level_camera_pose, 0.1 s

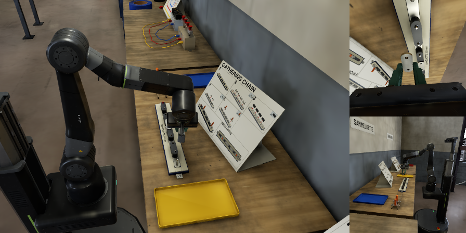R 29 675 803, -1 86 51, -100 0 -3, 23. Base. Camera 793, 0 61 79, 100 0 0
R507669451499586551400500497023 B500500500

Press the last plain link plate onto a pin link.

R500672455493586550401500485000
